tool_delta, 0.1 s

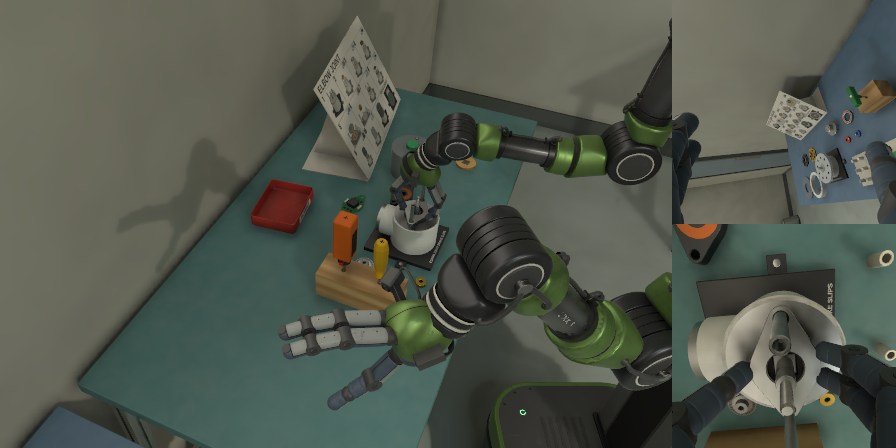R 189 956 1031, 2 100 -1, 91 -2 -41, 48, tips 0 -32 145, 12 32 146, -12 32 147. L -18 575 358, -92 32 -24, 31 95 8, 126, tips 0 75 145, 12 -74 147, -12 -74 147. Base. Camera 1888, 0 70 72, 100 0 0

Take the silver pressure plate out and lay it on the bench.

R500500486500500500485t500526492i500479494m500478494 L500500500 B500500500
